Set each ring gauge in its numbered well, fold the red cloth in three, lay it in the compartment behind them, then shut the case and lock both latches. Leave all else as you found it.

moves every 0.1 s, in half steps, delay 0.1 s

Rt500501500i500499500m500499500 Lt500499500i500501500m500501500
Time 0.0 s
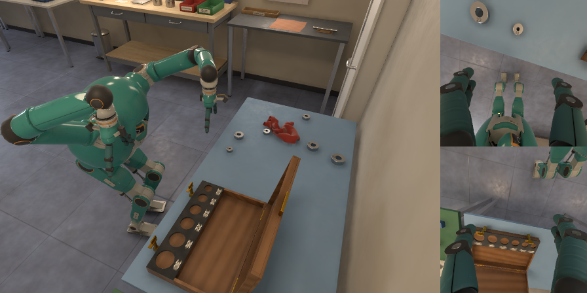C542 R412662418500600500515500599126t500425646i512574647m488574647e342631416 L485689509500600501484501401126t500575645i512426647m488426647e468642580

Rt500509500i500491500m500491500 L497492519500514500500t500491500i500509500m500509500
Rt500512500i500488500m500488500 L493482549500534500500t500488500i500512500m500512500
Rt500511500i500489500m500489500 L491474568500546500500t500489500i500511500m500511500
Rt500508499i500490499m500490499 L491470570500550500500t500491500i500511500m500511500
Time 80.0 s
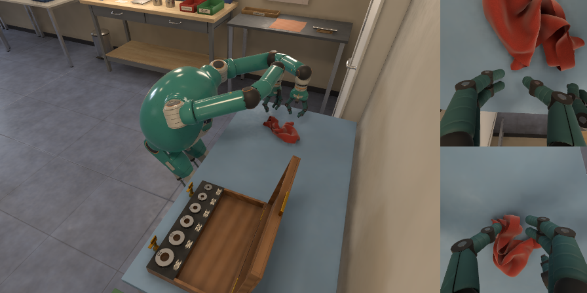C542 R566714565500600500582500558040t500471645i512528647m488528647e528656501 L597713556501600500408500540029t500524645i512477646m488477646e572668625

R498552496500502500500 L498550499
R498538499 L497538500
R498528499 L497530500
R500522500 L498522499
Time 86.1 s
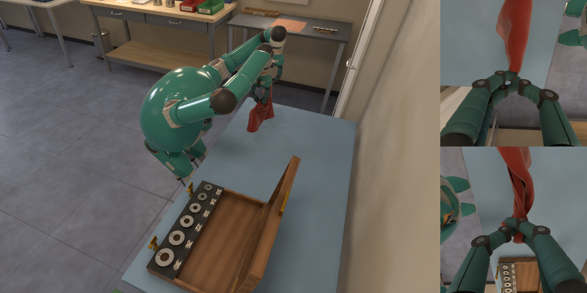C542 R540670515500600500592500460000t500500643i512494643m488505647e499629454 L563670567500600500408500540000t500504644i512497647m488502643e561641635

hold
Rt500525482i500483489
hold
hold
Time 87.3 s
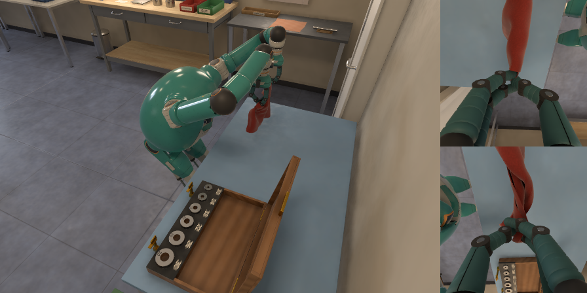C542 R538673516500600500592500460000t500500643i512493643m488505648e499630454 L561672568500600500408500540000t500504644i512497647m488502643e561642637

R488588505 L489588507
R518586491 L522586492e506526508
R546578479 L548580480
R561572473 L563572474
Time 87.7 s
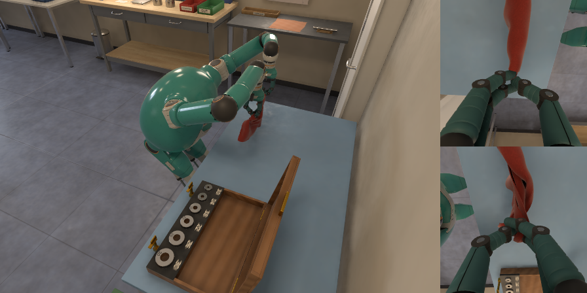C542 R535691517500600500592500460000t500500643i512493643m488505648e501635450 L558690569500600500408500540000t500504644i512497647m488502643e561648642

R567570470 L567568473
R568568468 L571566471
R570566469498502499500e523538504 L571568471
R570566469e523538506 L571568471
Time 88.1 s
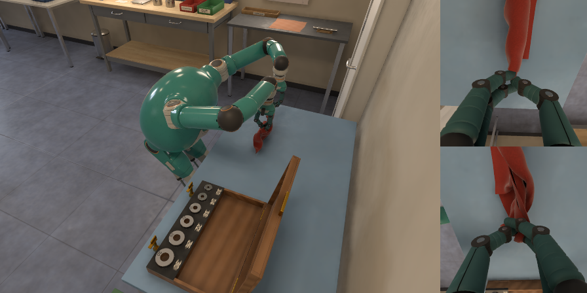C542 R547704512500600500592501460000t500500643i512493643m488505648e506645450 L570703564500600500408500540000t500504643i512497647m488502643e565655637

R571564468e524538509 L571564471
R571562468e524538512 L572562469
R571558468 L571558471
R563548472 L565550476e514524465
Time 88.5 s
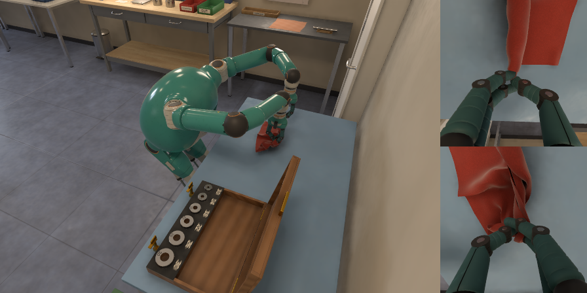C542 R564719504499600500591501459000t500500643i512493643m488505648e512653452 L587718557499600500408499540000t500504643i512497647m488502643e570662629

R549536476 L552538481e510514469
R527520486 L530520489
R509508495
L503504503
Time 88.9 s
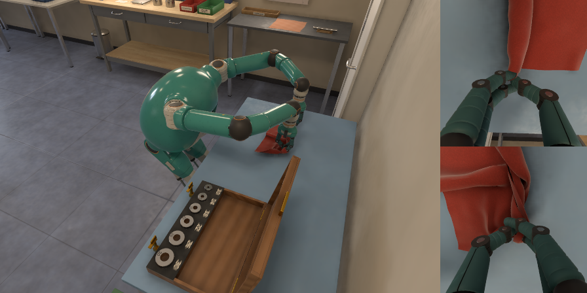C542 R574726500499600500591501459000t500500643i512493643m488505648e515659455 L597725552500600500408500540000t500504643i512497647m488502643e572665622

hold
Rt500510493i500502499m500490494
Rt500483502i500513503m500510499
Ri500513503m500512500
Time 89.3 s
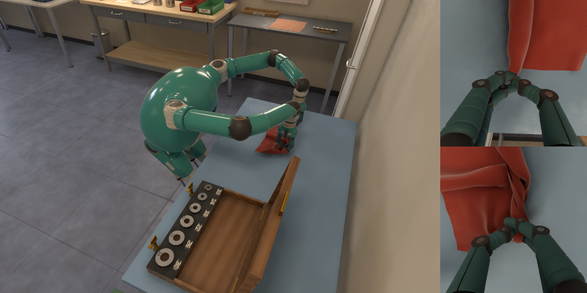C542 R574726500500600500592500460000t500500643i512493643m488506648e515659455 L597726552500600500408500540000t500504643i512497647m488502643e572665622

Rt500481503i500514504m500513501
Rt500478504m500517502
Rt500476504m500517501
Rt500478503m500516500
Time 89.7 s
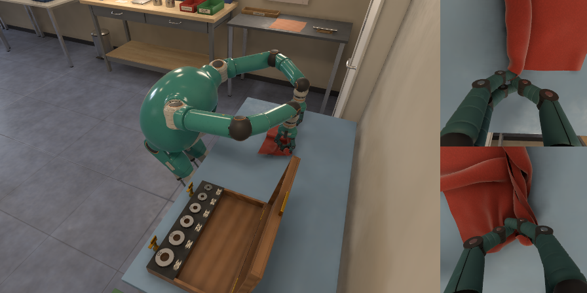C542 R574726499500600500591500460001t500489642i512497642m488519648e515659455 L597726552500600500408500540000t500504643i512497647m488502643e572665622

Rm500517499
Rm500517499
Rm500516498
hold
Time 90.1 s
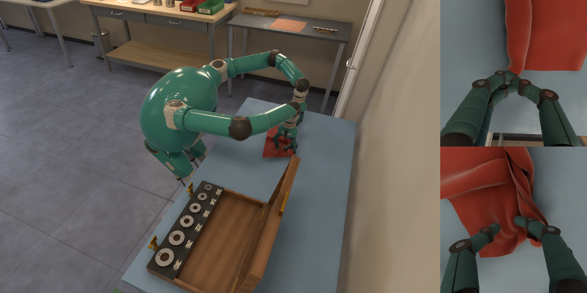C542 R574726500500600500592500460037t500469645i512509647m488536648e515659455 L597726552500600500408500540000t500504643i512497647m488502643e572665622

Rm500506499
hold
hold
hold
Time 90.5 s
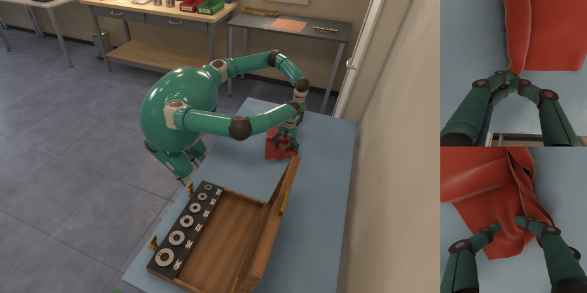C542 R574726500500600500592500460044t500468645i512509647m488548647e515659455 L597726552500600500408500540000t500504643i512497647m488502643e572665622

R503498500 L501500498t500478485i500520487m500512492
R504498498 L504498498t500499496i500500496m500493500
R505496497 L507496498t500521502i500479500m500474503
R507492498 L507492498t500524503i500476501
R511486496 L509486495t500531504i500472501m500478503
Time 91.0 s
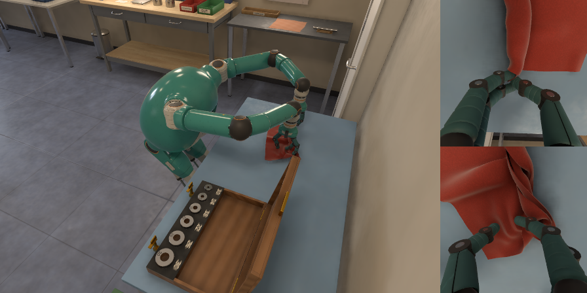C542 R575726499500600500592500460044t500468645i512509647m488549647e516659455 L598726552500600500408500540000t500505642i512493645m488496644e572665622

R516478493 L516478493t500517501i500484500m500485501
R522468489 L522468489t500507500i500493500
R522456489 L522456489i500499500
R518448491 L516448493i500501500
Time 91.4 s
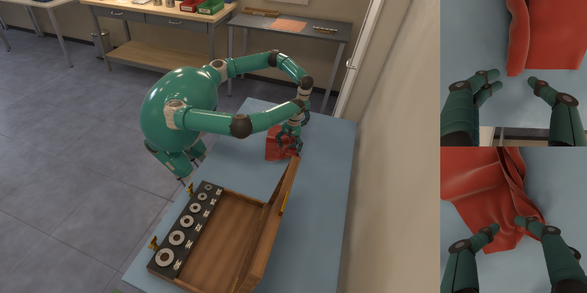C542 R578722498500600500592500460044t500468645i512509647m488549647e516658457 L601722551500600500408500540045t500533646i512469647m488474647e573664619

R511448496 L511448496t500499500
R506468499 L505468497
R501490498 L501490498
hold
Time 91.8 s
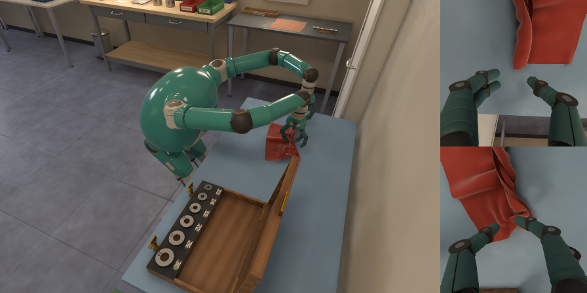C542 R581711497500600500591500460044t500468645i512509647m488549647e517654459 L604711549500600500408500540045t500532646i512469647m488470647e572660616

hold
hold
hold
R462490492t500505500i500513500m500493500e477484471 L452490507t500495500i500505500m500505500
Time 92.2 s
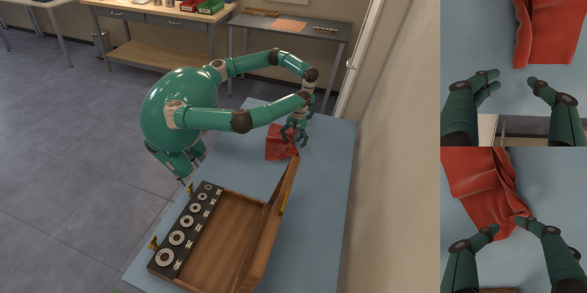C542 R581711497500600500591500460044t500468645i512509647m488549647e517654459 L604711549500600500408500540045t500532646i512469647m488470647e572660616

R426482483500498500500m500488500e451474441 L405482517
R409482479501490498500m500488500e440476432 L384482521500498500500t500495500i500505500m500505500
R409492479500482500500t500505500m500488500 L384494521500496500500t500495500i500505500m500505500
R411504478499472502500t500505500m500488500 L387504520500494503500t500499500i500501500m500501500e486484538
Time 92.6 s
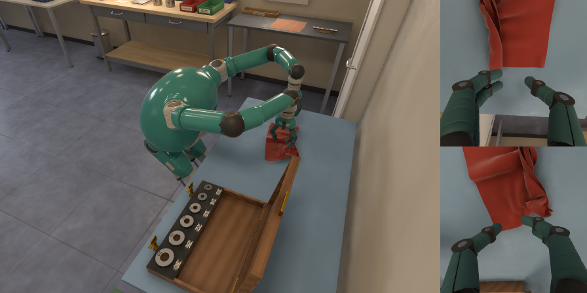C542 R568709494501600500593499463041t500472645i512520647m488540647e508650449 L588708552501600500408501540037t500527646i512473647m488474647e570658624

R417512481500464503500m500488500 L394510521500492503500t500492498i500506499m500507499
R448508488502474501500m500488500 L433508515t500498500i500503500m500502500
R483504496t500507498i500495498m500497499 L475504505t500493498i500505499m500505499
Rt500501500i500500499m500497500 Lt500501500i500500501m500499500
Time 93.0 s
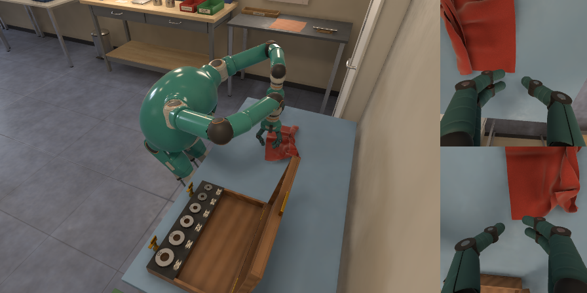C542 R552710490501600500599499483030t500477645i512522647m488525647e497650438 L567710556501600500407501536026t500522645i512478646m488479646e568655630

R502500501i500501500m500497500 Lt500501500
Rt500497501i500502501 Lt500503501
L500500500
R503520500m500499500 L504520495
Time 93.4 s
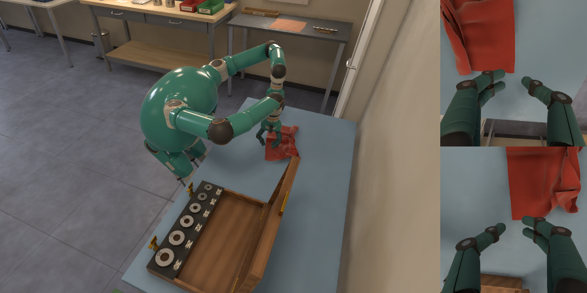C542 R552710490500600500599500483027t500478645i512522646m488523647e497650438 L567710556500600500407500536027t500522645i512478647m488479646e568655630

R507554501500498500500 L508554491
R509572502500496500500 L509570489
R507564504500496500500 L508564491
R503548503 L505550494
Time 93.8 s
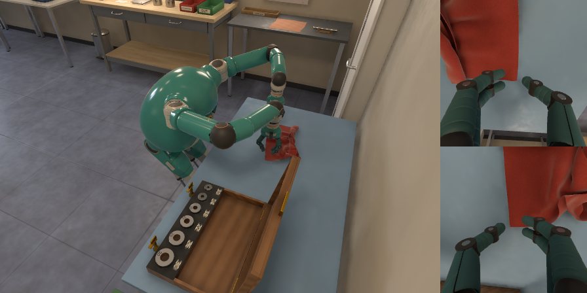C542 R553719490500600500599500485028t500477645i512522647m488522647e499654438 L568719554500600500407500536028t500523645i512478647m488478646e570660629

R500536500 L501536498e503512497
R500526500e502504501 L500526500e503504497
R500518500 L500518500
R500510500 L500512500
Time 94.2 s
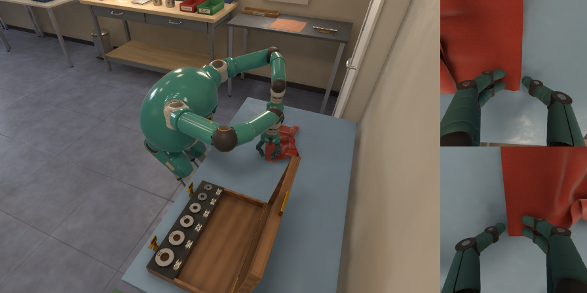C542 R553728490500600500599500485028t500477645i512522647m488522647e501658438 L569728553500600500407500536028t500523645i512478647m488478646e571663628

hold
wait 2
Rt500505500i500495500m500496500 Lt500496500i500505500m500504500
R500506500
Ri500495500 Lt500496500i500505500
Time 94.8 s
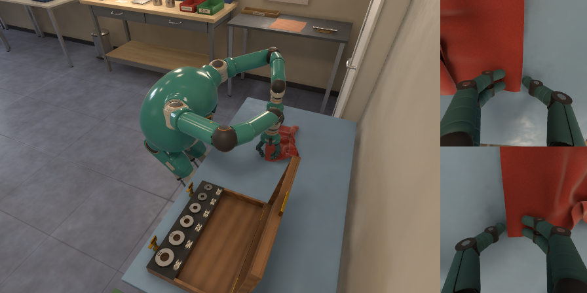C542 R553729490501600500599499486027t500477645i512522647m488522646e501658438 L569728553501600499407501536027t500523645i512478647m488479646e571664628

Rt500505500i500495500m500497501 L499506502t500496500i500505500m500504500
R498506499t500505500i500495500m500497501 Lt500496500i500504500
Ri500495500m500497501 Lt500496500i500504500m500503501
R498508499t500505500i500495500m500496500 Lt500496500i500504500m500503501
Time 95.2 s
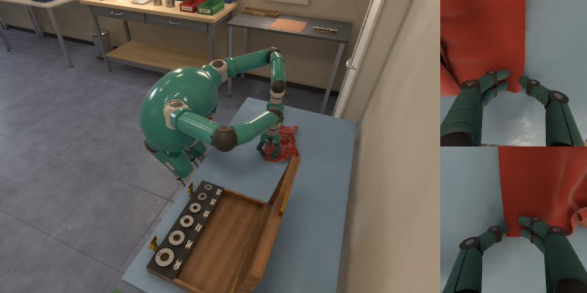C542 R554729490501600500599499485015t500484645i512515646m488517646e501658438 L569729553501600500407501536016t500518645i512485646m488484646e571664628

Rt500505500i500495500m500496500 L500508500t500496501i500504501m500503501
Ri500495500 Lt500496500i500504500m500504500
Rt500505500i500495500m500497501 Lt500496500i500504500m500504500
Rt500505500i500495500m500497501 Lt500495500i500505500m500504500
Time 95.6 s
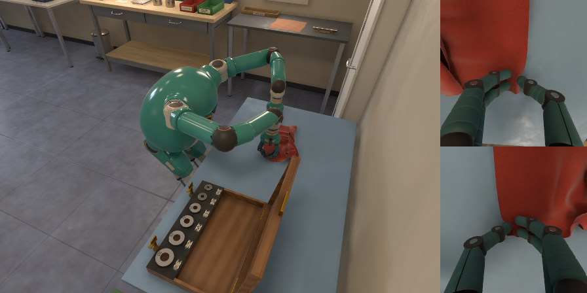C542 R553729490501600500599499486007t500488645i512511646m488513646e501658438 L569728553501600500407501536009t500514645i512488646m488487646e571664628

Ri500495500m500497501 Lt500495500m500504501
Rt500505500i500495500m500496500 Lt500495500i500504500m500503501
Rt500505500i500495500m500496501 Lt500495500i500504500m500504500
Rt500506500i500499500m500496501 Lt500495500i500505500m500504500
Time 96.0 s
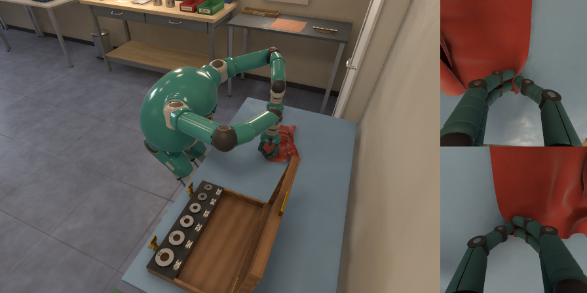C542 R553729490501600500599499486000t500492646i512506647m488509646e501658438 L569728553501600500407501536000t500509645i512493646m488492646e571664627

Rt500501499m500495500 Lt500495500m500504500
Rm500493500 Lt500499499i500506499m500505500
Rt500504498i500496498m500497499 Lt500499499i500501499m500506500
Rt500517492i500487494m500490495 Lt500496498i500503499m500502499
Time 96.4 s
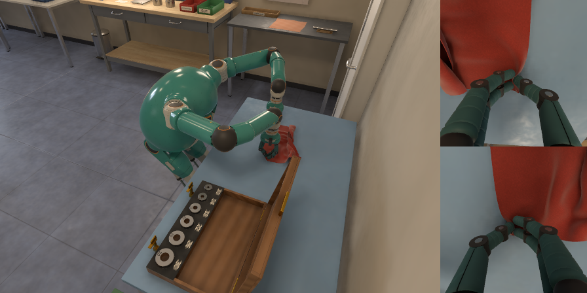C542 R554729490501600500599499486000t500492646i512507648m488506647e501658438 L569728553501600500407501536000t500508647i512495648m488494647e571664627

Rt500529484i500479489m500482489 Lt500483493i500511495m500510495
Rt500535476i500472484m500475485 Lt500472484i500520489m500518489
Lt500466477i500526484m500525485
Rt500529479i500478487
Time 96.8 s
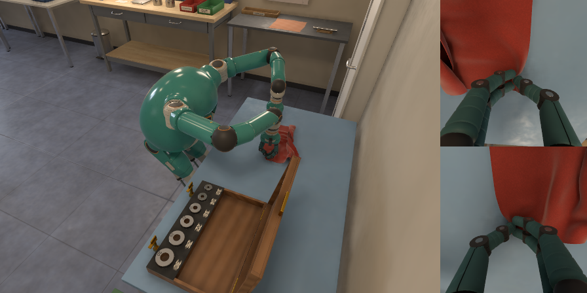C542 R553729490500600500599500486000t500498645i512502645m488504646e501658438 L569728553501600500407501536000t500507646i512496647m488496646e571664627

Ri500486491m500475486 Lm500524486
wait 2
R504466498 L506466499
R505424497500502500500 L513424497
R503402497500510500500t500521484m500480488 L519400493
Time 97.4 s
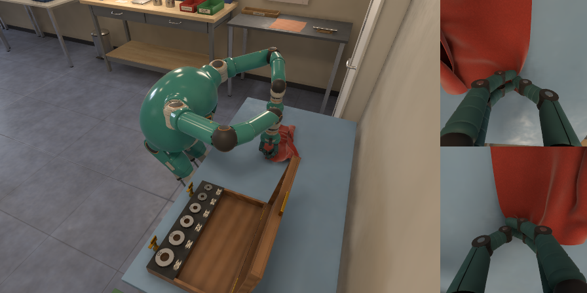C542 R554727490500600500599500486000t500505641i512494642m488501645e501657438 L569726553500600500407500536000t500506645i512497646m488496646e571663627

R498400499502518501500t500517487m500487492 L522400492500502500500
R498400499502522501500e488452511 L526404491500506500500e493458484
R498402499500522500500t500486507i500511506m500510506e488450514 L529406490
R498402499500522500500t500485507m500509505e490454515 L529404490500504500500
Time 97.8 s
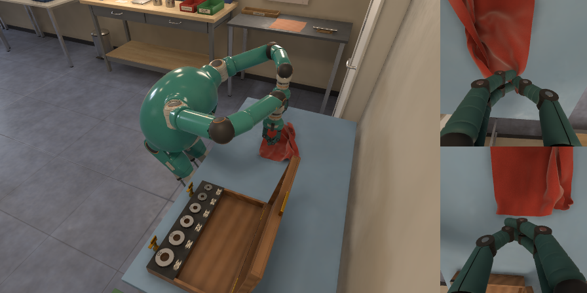C542 R554705490500600500597500474000t500510638i512494641m488495642e498648440 L574704552500600500407500537000t500506645i512497646m488496646e569654626

R503404497499522502500e495458519 L529404487500504500500
R514406493499514502500i500508503e502464525 L530406486
R522410489m500507502e507468529 L531408487501502498500e487452463
R522422489t500488505 L527420489e483448467
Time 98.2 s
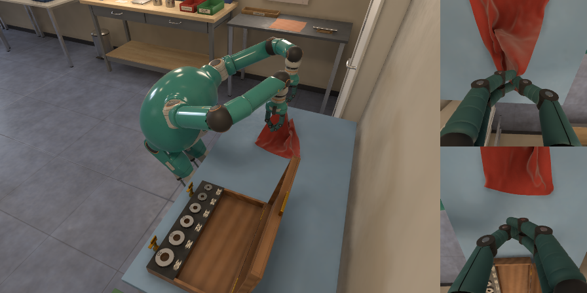C542 R555683489500600500592500460000t500507640i512496644m488498644e497639444 L581683549500600499408500540000t500505645i512497646m488496646e568646619

R519438493500500500500t500487505i500509503 L522436489e481450473
R512466495m500508503 L512466495500500500500e487470484
hold
Ri500510504
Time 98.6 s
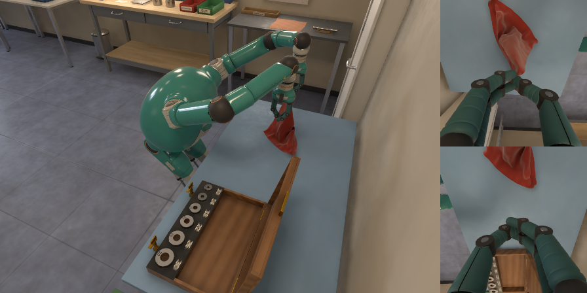C542 R559670487500600500592500460000t500506639i512496643m488497644e499634449 L585670547500600500408500540000t500505645i512497646m488496646e564637614

Rt500487505m500509503
Rt500486506m500509504 L500500500
Ri500511505m500510504
Rt500486506
Ri500512505
Rm500511504
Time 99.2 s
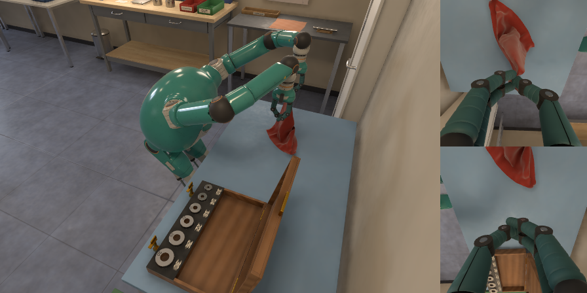C542 R559670487500600500592500460000t500505639i512496643m488497644e499634449 L585670547500600500408500540000t500505645i512497646m488496646e564637614

Rt500485505
hold
Ri500513505m500512505
Rt500485506i500513505
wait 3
Rt500485505i500513506
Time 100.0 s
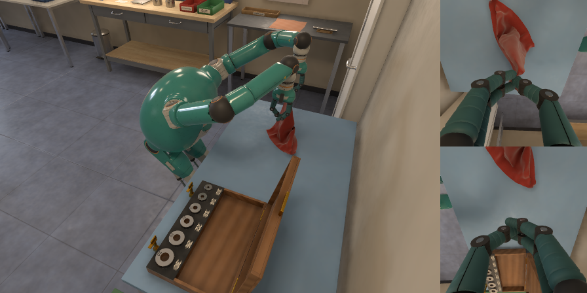C542 R559670487500600500592500460000t500503638i512494642m488495642e499634449 L585670547500600500408500540000t500505645i512497646m488496646e564637614

Rm500513506
hold
Rt500487505i500513506m500513506
Rm500513506
Rt500488504i500513506
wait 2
R500516528500512500500m500513506 L517512511
R500532557500524500500t500485505i500518507m500518507 L533522523
R499540570500528500500t500476505i500526507m500526507 L541528529
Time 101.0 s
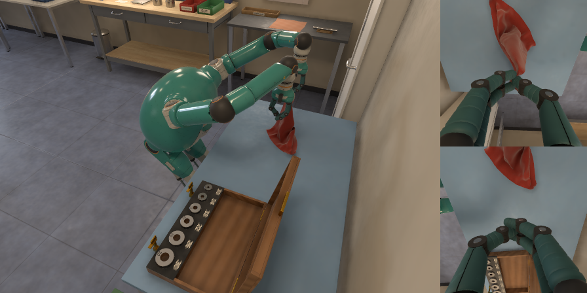C542 R559673491500600500589500454000t500502637i512493641m488493642e499634450 L588671549500600500408500540000t500505645i512497646m488496646e564637615

R498538568502530501500t500470505i500532507m500532507 L541526529
R497538566502530501500t500469506 L539526528
R497538566502530501500m500532509 L539528528
R499540567500530500500i500531510m500532510e521498531 L539530528
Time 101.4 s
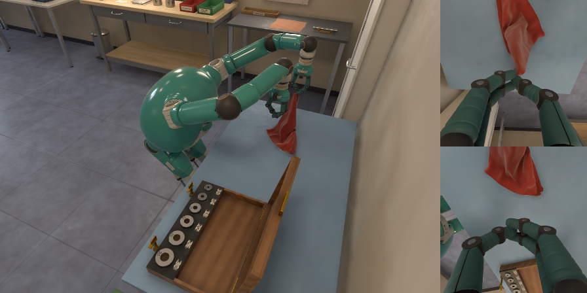C542 R559681505500600500577500436004t500486639i512507644m488507644e504635455 L596677555500600500408500540000t500505645i512497646m488496646e566641618

R502542564500528500500t500493502i500511502m500511502e522498534 L536530525
R504546561502528501500t500500501i500504500m500504500e524504533 L533534523
R507548558502528501500t500502501i500500499m500500499 L535538521
R511550556500528500500t500503501i500499499m500499499 L534540518
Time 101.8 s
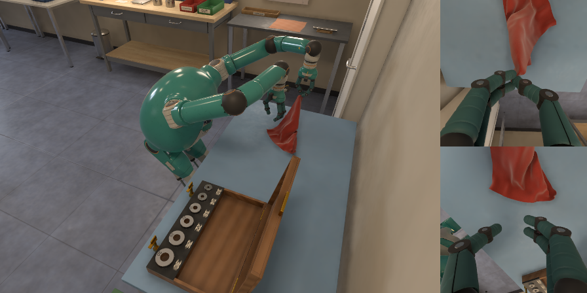C542 R559689518500600500563500422037t500471643i512525648m488525648e509635462 L603683560500600500408500540000t500505645i512497646m488496646e567645621

R511552556500528500500t500503501i500498499 L532540518
R511552556500530500500m500499499 L532540518
R511552556501530498500t500502501 L533540520
R511552556501528498500 L533542520
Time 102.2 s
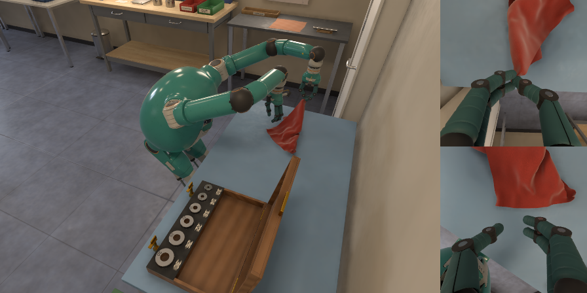C542 R561702531500600499542500409032t500475644i512524647m488524647e516638471 L611693564500600500408500540000t500505645i512497646m488496646e568650623

R509548552502526501500m500499500e521514544 L530538517
R504530532502516501500i500499500 L518524510
L506508502
Rt500501501
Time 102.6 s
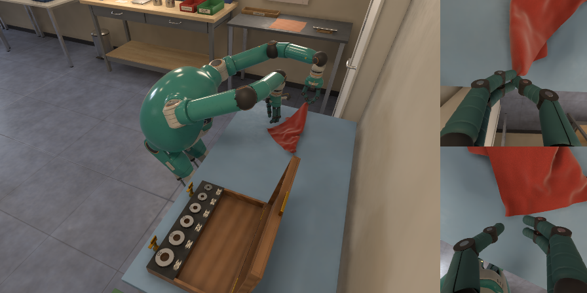C542 R563710540499600500527500404030t500476645i512523647m488523647e520641480 L617700567500600500408500540000t500505645i512497646m488496646e569653624

hold
hold
R502506501t500501500
R506534508500492500500
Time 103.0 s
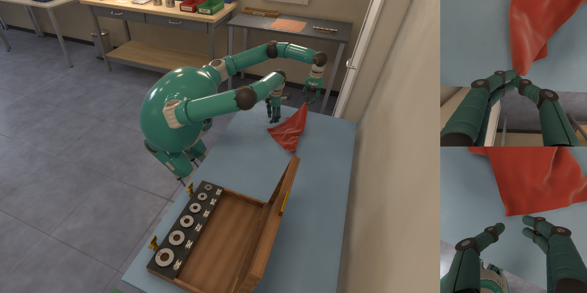C542 R563710540500600500527500404029t500476646i512523647m488523647e520641479 L616700567500600500408500540000t500505645i512497646m488496646e569653624

R510564513500486500500
R508570515498486499500
R507558511498490499500
R503542505
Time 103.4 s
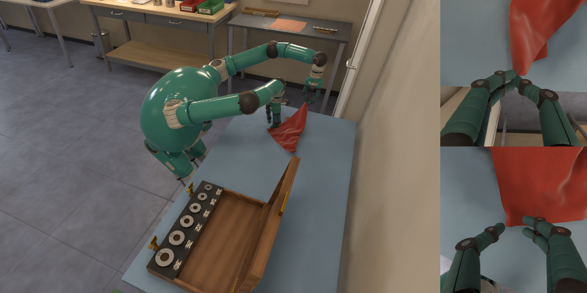C542 R565723543500600499536500407029t500477646i512523647m488523647e523648482 L617700567500600500408500540000t500505645i512497646m488496646e569653624

R502530501
R500522500e502506501
R500516500e500500503
R500508500
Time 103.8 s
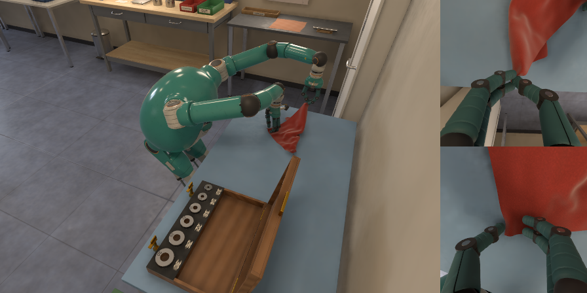C542 R565729543500600499537499407028t500477646i512522647m488522647e525652483 L616700567500600500408500540000t500505645i512497646m488496646e569653624

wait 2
R499506502
Rt500501500i500498500m500499500
Rt500505500i500494500m500495500
hold
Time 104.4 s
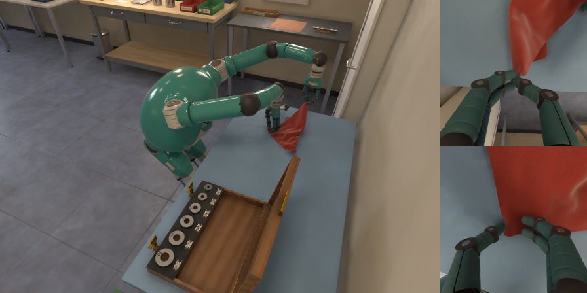C542 R565729543500600499537499407027t500477646i512522647m488522646e525651483 L616700567500600500408500540000t500505645i512497646m488496646e569653624

R499504502t500505500i500495500
Rt500505500i500495500m500496501
Rt500505500i500495500m500496501
Rt500505500i500495500
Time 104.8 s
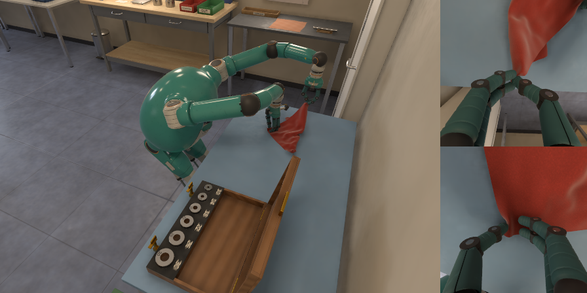C542 R565729543500600499537499407015t500483646i512515647m488516646e525651483 L616700567500600500408500540000t500505645i512497646m488496646e569653624

R500504500502500501500t500505500i500495500m500495500
Rt500505500i500495500m500495500
Rt500505500i500495500
Rt500505500i500495500m500496501
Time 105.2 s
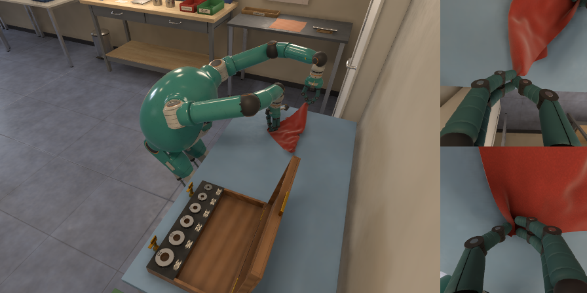C542 R565729543500600500537500407004t500489646i512510646m488510646e525651483 L616700567500600500408500540000t500505645i512497646m488496646e569653624

Rt500506500i500495500m500496501
Rt500507499i500494500m500495500
Rt500502499i500493499m500494500
Ri500498499m500493499
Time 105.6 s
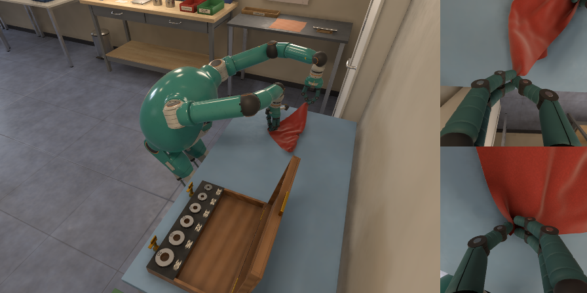C542 R565729543500600500537500407001t500490647i512508648m488508647e525651483 L616700567500600500408500540000t500505645i512497646m488496646e569653624

Rm500493499
Rt500510496i500493497m500495497
Rt500520491i500485494m500489494
Rt500528485i500479490m500483490
Rt500528483i500480489m500481489
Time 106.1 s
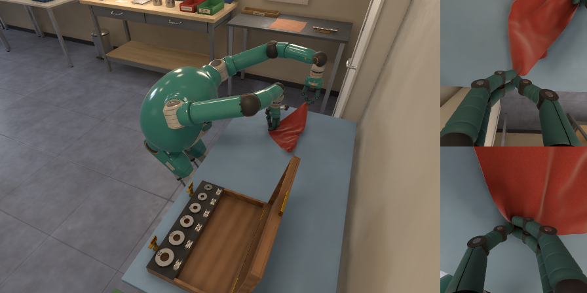C542 R565729543500600500537500407000t500491646i512505647m488504646e525651483 L616700567500600500408500540000t500505645i512497646m488496646e569653624

Rt500527484m500482490
hold
hold
R498506499
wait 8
R496494492500496500500 L496494502
